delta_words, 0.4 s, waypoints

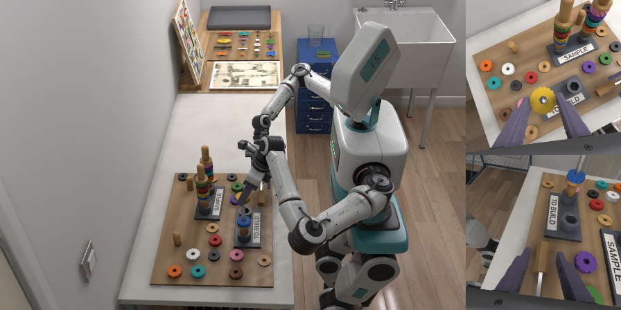R 65 1266 1396, -4 71 -70, -100 0 5, 49. L -4 1103 1167, -35 93 14, 37 0 93, 48. Base. Camera 1335, -2 62 78, 100 4 0

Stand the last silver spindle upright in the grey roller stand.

R down 36 L down 36 close 10 B500500500
